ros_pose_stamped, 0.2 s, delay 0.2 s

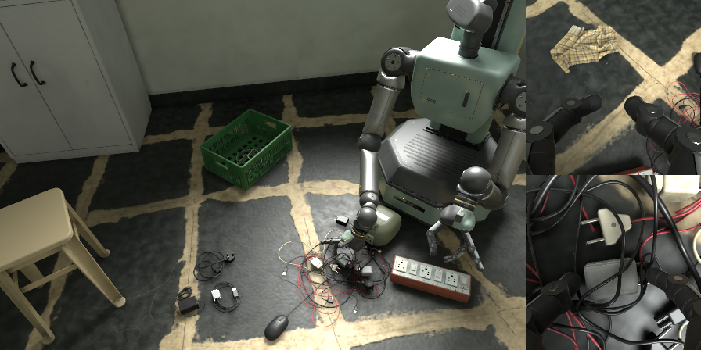R 615 -90 23, 35 -16 -92, -12 -98 13, 60, tips 0 -39 145, 23 102 129, 0 38 147, -23 101 131. L 654 252 416, 74 6 -67, 9 -100 0, 20, tips 0 20 145, 23 -103 129, 0 -18 146, -23 -103 129. Camera 1421 383 1405, -48 -54 -69, -68 73 -9
right_pose: {position: {x: 0.6155, y: -0.0895, z: 0.0235}, orientation: {x: 0.979, y: -0.046, z: 0.184, w: 0.074}}
right_gripper: {position: 0.0598}
right_thumb: {thumb_x: 0.0000, thumb_y: -0.0394, thumb_z: 0.1448}
right_index: {index_x: 0.0230, index_y: 0.1025, index_z: 0.1291}
right_middle: {middle_x: 0.0000, middle_y: 0.0381, middle_z: 0.1467}
right_ring: {ring_x: -0.0230, ring_y: 0.1011, ring_z: 0.1306}
left_pose: {position: {x: 0.6537, y: 0.2520, z: 0.4158}, orientation: {x: -0.913, y: -0.039, z: -0.406, w: 0.017}}
left_gripper: {position: 0.0200}
left_thumb: {thumb_x: 0.0000, thumb_y: 0.0195, thumb_z: 0.1449}
left_index: {index_x: 0.0230, index_y: -0.1031, index_z: 0.1288}
left_middle: {middle_x: 0.0000, middle_y: -0.0181, middle_z: 0.1463}
left_ring: {ring_x: -0.0230, ring_y: -0.1031, ring_z: 0.1287}

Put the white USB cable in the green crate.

right_pose: {position: {x: 0.6154, y: -0.0893, z: 0.0233}, orientation: {x: 0.979, y: -0.045, z: 0.184, w: 0.074}}
right_gripper: {position: 0.0460}
right_thumb: {thumb_x: 0.0000, thumb_y: -0.0326, thumb_z: 0.1447}
right_index: {index_x: 0.0230, index_y: 0.0937, index_z: 0.1365}
right_middle: {middle_x: 0.0000, middle_y: 0.0311, middle_z: 0.1455}
right_ring: {ring_x: -0.0230, ring_y: 0.0962, ring_z: 0.1350}
left_pose: {position: {x: 0.6537, y: 0.2523, z: 0.4157}, orientation: {x: -0.913, y: -0.039, z: -0.406, w: 0.018}}
left_gripper: {position: 0.0203}
left_index: {index_x: 0.0230, index_y: -0.1022, index_z: 0.1294}
left_middle: {middle_x: 0.0000, middle_y: -0.0190, middle_z: 0.1465}
left_ring: {ring_x: -0.0230, ring_y: -0.1022, ring_z: 0.1294}
